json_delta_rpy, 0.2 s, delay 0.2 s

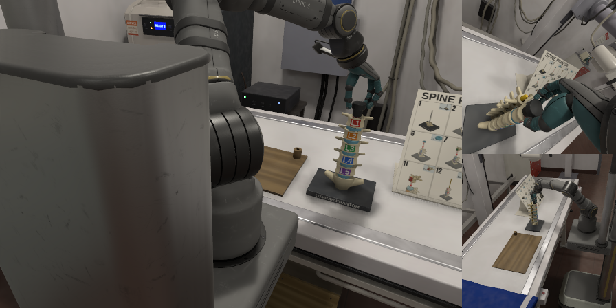R 514 -131 268, -1 1 -100, 67 -74 -1, 38, tips 13 14 105, 21 65 105, 6 65 106. Base. Camera -279 -195 515, 78 41 -47, 47 -88 1

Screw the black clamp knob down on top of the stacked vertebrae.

{"arm": {"position": {"x": 0.0, "y": -0.8, "z": 1.0}, "rotation": {"roll": 0.1, "pitch": -0.2, "yaw": 23.3}, "grip": 0.50}}
